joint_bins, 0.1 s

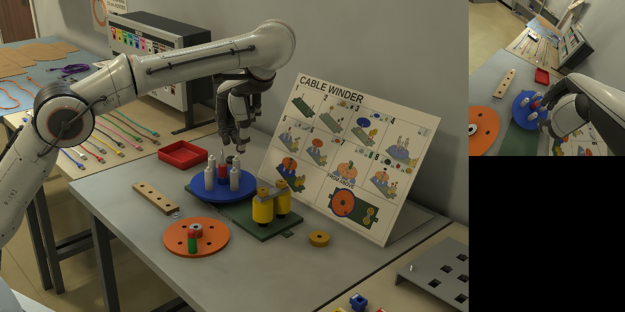R joints 39 33 51 -5 122 -133, 600 -275 176, -1 1 -100, 56 83 0, 32, tips 21 40 176, 33 93 178, 9 93 178, -14 57 94, -30 56 84. Torso joints 307. Base. Camera -357 -873 700, 76 48 -45, 52 -85 -2

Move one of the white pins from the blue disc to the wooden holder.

122 135 120 130 125 135 59 128 128 128 128 128 128 128 128 128 128 128 128 128 128 128 128 128 128 128
